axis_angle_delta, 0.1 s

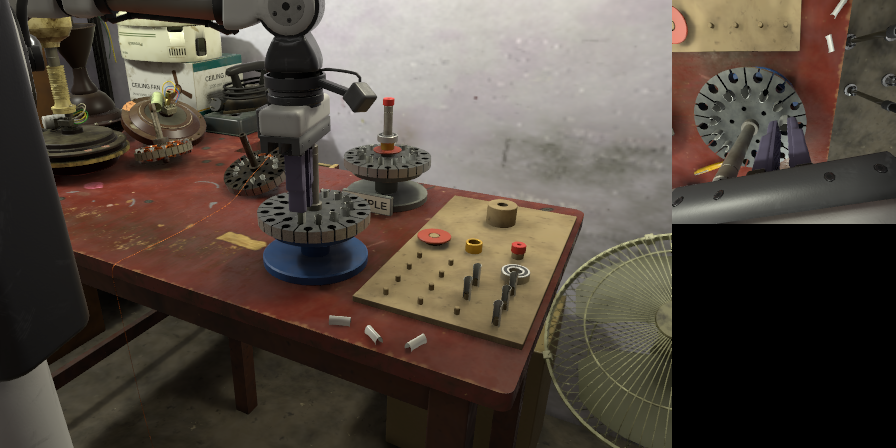R 597 -88 107, 0 -1 -100, -100 0 0, 10. Base. Camera 9 -319 354, 87 28 -41, 30 -95 -1

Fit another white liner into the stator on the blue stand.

position: 0.0 0.1 -0.5; rotation: 0.88 -0.47 0.09 0.1; gripper: 0.9
